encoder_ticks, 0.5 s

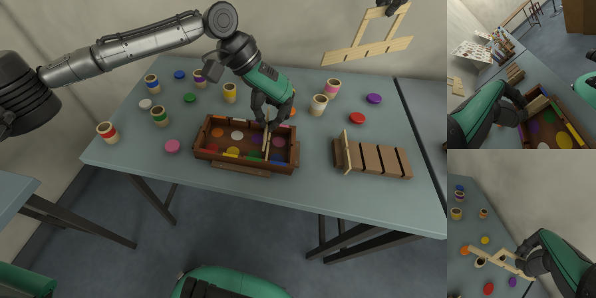R joints 108 38 -75 70 86 -74 6, 668 -172 263, -1 1 -100, 89 45 -1, 1, tips 15 38 124, 24 52 126, 6 54 125, -10 42 56, -22 41 51. L joints 88 39 -77 99 105 -65 -37, 476 13 95, -3 -2 -100, 3 100 -2, 0, tips 15 -38 124, 24 -53 126, 7 -52 126, -10 -42 56, -22 -42 51. Torso joints 194. Base. Camera 158 20 430, 56 18 -81, 24 -97 -5
3274,2476,1198,2845,3022,1209,2116,1,15,38,124,24,52,126,6,54,125,-10,42,56,-22,41,51,3047,2493,1167,3172,3240,1307,1622,0,15,-38,124,24,-53,126,7,-52,126,-10,-42,56,-22,-42,51,194,0,0,2048

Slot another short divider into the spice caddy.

3276,2477,1199,2845,3022,1207,2116,0,16,49,120,22,45,123,5,50,123,-10,43,56,-21,41,51,3023,2572,1163,3191,3276,1300,1541,0,15,-49,120,22,-47,123,6,-46,123,-10,-43,56,-21,-41,51,193,0,0,2048
